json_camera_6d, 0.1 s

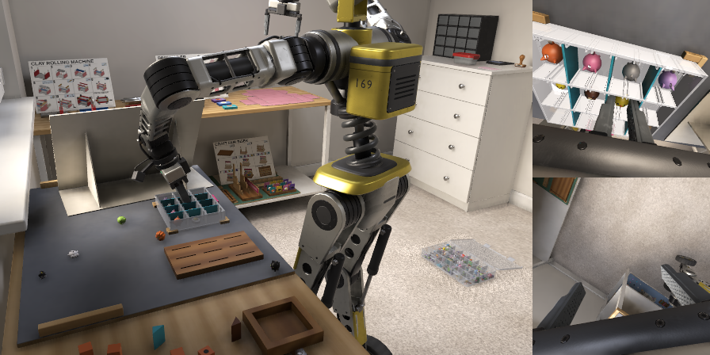R 57 -551 1724, -11 88 47, 94 24 -24, 110. L -218 63 1216, 30 82 48, -42 -34 84, 19. Base. Camera 551, 1 -93 -37
{"right": {"position": [0.057, -0.551, 1.724], "rotation": [0.324, -0.412, 0.852, 0.940, 0.244, -0.239], "gripper": 0.110}, "left": {"position": [-0.218, 0.063, 1.216], "rotation": [-0.855, 0.458, -0.244, -0.421, -0.339, 0.841], "gripper": 0.019}, "base": [0.000, 0.000, 0.000]}

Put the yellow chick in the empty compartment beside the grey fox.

{"right": {"position": [0.057, -0.551, 1.724], "rotation": [0.324, -0.412, 0.852, 0.940, 0.244, -0.239], "gripper": 0.110}, "left": {"position": [-0.218, 0.062, 1.215], "rotation": [-0.855, 0.458, -0.244, -0.421, -0.339, 0.841], "gripper": 0.022}, "base": [0.000, 0.000, 0.000]}
